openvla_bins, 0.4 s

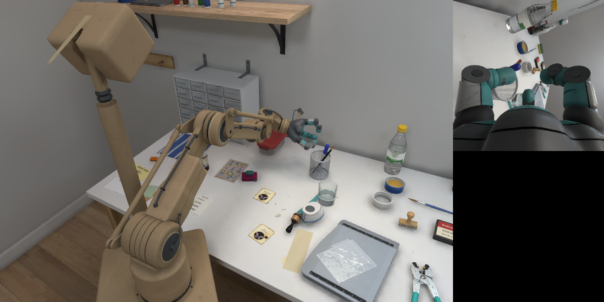R 363 -57 1358, 93 34 -11, -11 -3 -99, 41, tips 0 -32 110, 26 15 109, -26 15 109. Camera 917, -8 -82 -56

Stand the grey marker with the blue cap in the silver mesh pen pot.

97 84 108 142 104 161 135 128 121 134 134 131 134 121 131 134
